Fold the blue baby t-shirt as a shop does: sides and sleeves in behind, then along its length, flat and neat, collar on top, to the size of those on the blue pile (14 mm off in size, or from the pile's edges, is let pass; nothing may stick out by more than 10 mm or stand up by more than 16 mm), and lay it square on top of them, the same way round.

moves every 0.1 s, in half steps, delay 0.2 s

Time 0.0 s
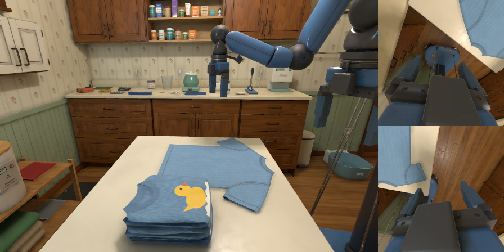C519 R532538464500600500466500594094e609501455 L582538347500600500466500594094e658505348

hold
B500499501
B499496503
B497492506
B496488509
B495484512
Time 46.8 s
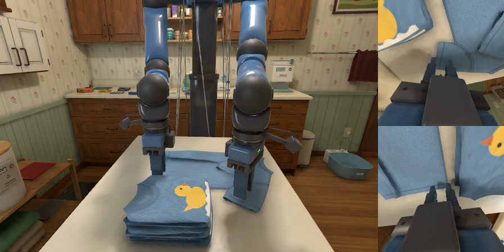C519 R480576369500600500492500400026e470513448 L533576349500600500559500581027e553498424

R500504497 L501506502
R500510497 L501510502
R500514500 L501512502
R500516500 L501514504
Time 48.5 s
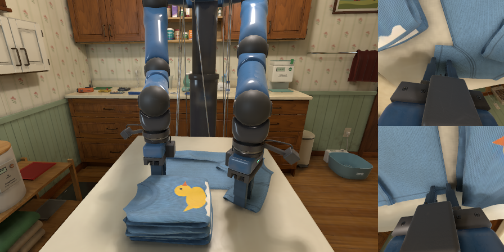C519 R480583368500600500492500400026e471512447 L534583350500600500559500581027e553495422

R500504500
L500506500
R500506497
hold
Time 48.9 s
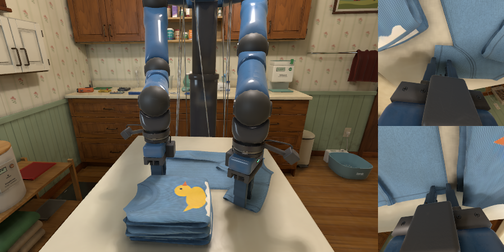C519 R480583369500600500492500400026e471512447 L534583350500600500559500581027e553494421

R500504500
hold
R500506500500500500496 L500506503502502499495
R500504503 L501506504
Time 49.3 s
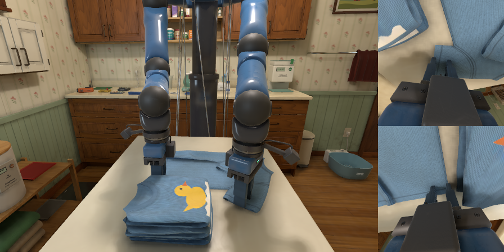C519 R480583369500600500492500400026e471511446 L534583350500600500559500581027e552494421

R501504504500500500492 L504506505500500500490
R501504504
R501504504500500500497 L503506507
R499504506 L503508507
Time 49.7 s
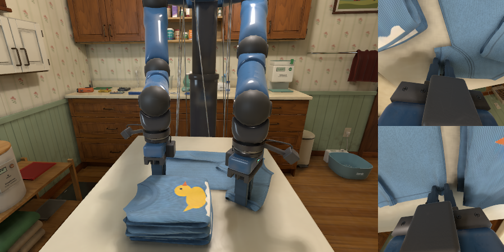C519 R480583369500600500492500400018e471512447 L534583350500600499559501581017e553496423

R499506506502500499497 L503508507502500499496
R501506504 L505508509
R501506504500500500497 L503508507503500500497
R501506507 L505508506
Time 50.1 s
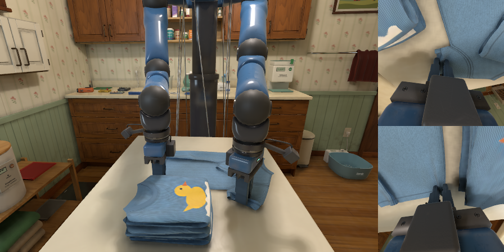C519 R480583370500600500492500400012e471513448 L534583351500600499559501581013e553498424

R501506507500500500497 L505508506500500500497
L505508509
R501506504
R499506506 L505508506
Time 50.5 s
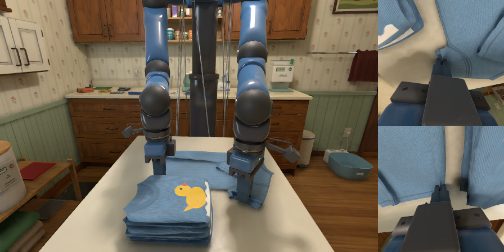C519 R480583371500600500492500400004e471514449 L535583352500600499559501581005e554499425

R499506506
R501506504502500499490 L502508506
hold
hold
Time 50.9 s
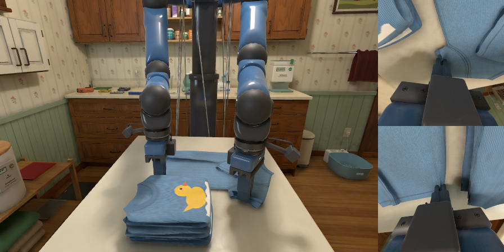C519 R480583371500600500492500400004e471514450 L535583352500600499559501581005e554501427

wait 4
R500504503
hold
hold
R500506500501500502500 L501506504
hold
L503508503
hold
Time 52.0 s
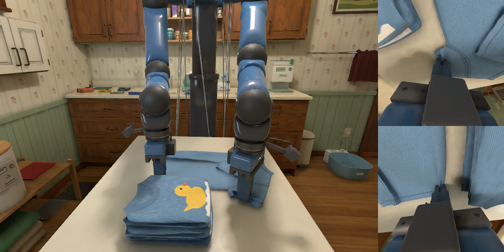C519 R480583371500600500492500400004e471514450 L535583352500600499559501581005e554501427

hold
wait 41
R500498503 L501500504
R500490503 L501490507502498499500
R500488503 L502482509
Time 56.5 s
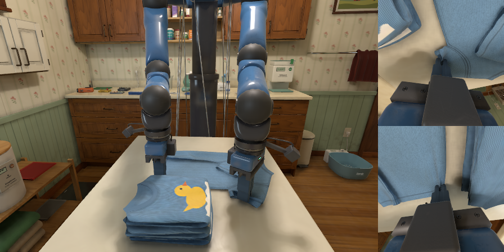C519 R480583371500600500492500400004e471514450 L535583353500600499559501581005e554501427

R500490503 L500480510502496499500
R501492504 L500480510500494497500
R501490504 L500480513500494497500
R501490504 L501480514500494497500
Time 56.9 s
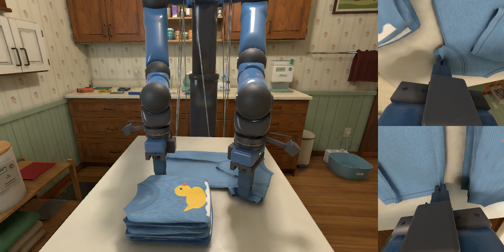C519 R480581372500600500492500400004e471515451 L536580354500600500558500582005e555505430

R501492504 L503478513499492498500
R501492504 L501478514500490497500
R499494506497500500500 L500480516500490497500
R499494506 L501480517497490497500
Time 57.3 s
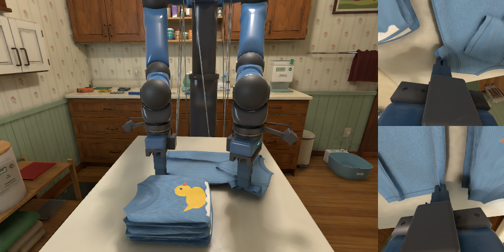C519 R481579373500600500492500400004e471515452 L536575357502600499553499585005e555508434

R499492506496500501500 L502478519497488497500
R499492506493500501500 L501480520497488497500
R501494507493500501500 L501482520496486498500
R501494507493500501500 L502482522494486499500
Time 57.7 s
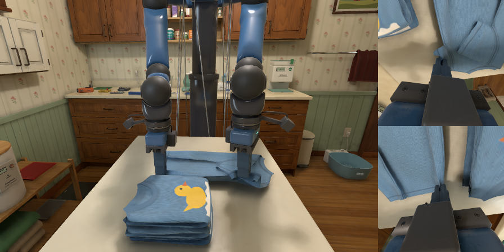C519 R481578374500600498492498400004e470517454 L536571361505600499546499589005e556512438

R501494507493500501500 L502482522492486499500
R501496507490500500500 L500484523492484499500
R501496507490500500500 L502486524492484499500
R501496507490500500500 L502488524490484500500
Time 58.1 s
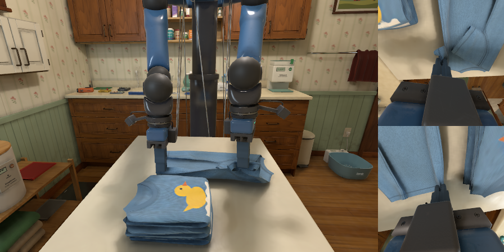C519 R481576375499600492492492401004e470520459 L537567365506600494536503593005e556517445

R501496507488500502500 L502490524488484502500
R501498507487500500500 L502492524487484500500
R501498507487500500500 L502492524487484500500
R499496508486500501500 L502494524486484501500
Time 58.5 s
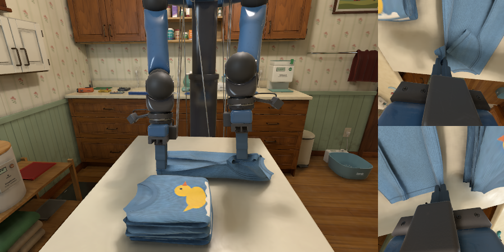C519 R481576377498599484492484402003e470523465 L537564371507599487524511596005e558521453

R500498510486500501500 L502496524486482501500
R502500509487500500500 L501498527486482501500
R501500507486500501500 L501500527483484501500
R501498507486500501500 L502502524483484501500
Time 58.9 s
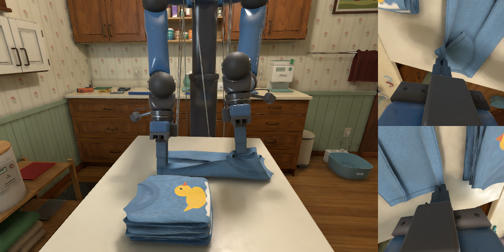C519 R481575379498597474492474404003e469526473 L538562376508597477511522597005e560526462

R501500507486500501500 L502504524483484501500
R501500507486500501500 L502506524484484500500
R501500507486500501500 L502508524484484500500
R499502508486500501500 L502508524484484500500
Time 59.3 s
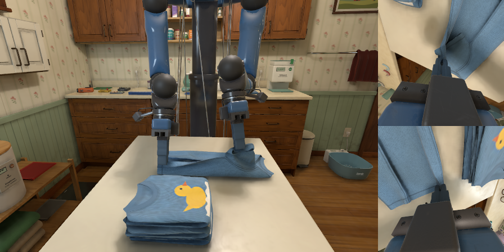C519 R481575380497593464492464407003e468528480 L538563382511593466499535594005e562529473

R501502507484500500500 L502510524483484501500
R501502507484500500500 L502512522483486501500
R501502507486500501500 L502514522484486500500
R501502507486500501500 L501514520486486498500
